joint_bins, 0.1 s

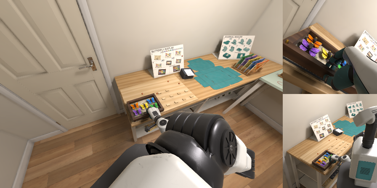R joints -44 30 104 -62 -29 103, 276 -387 42, 38 -18 -91, 83 -38 42, 14, tips 15 33 124, 23 62 125, 5 63 125, -11 43 56, -22 42 51. Torso joints 439. Base. Head -46 49. Camera 44 -61 739, 46 -47 -75, -72 -70 0

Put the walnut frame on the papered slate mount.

128 128 128 128 128 128 2 127 121 130 128 132 129 128 132 130 128 128 128 128 128 128 128 128 128 128 128 128
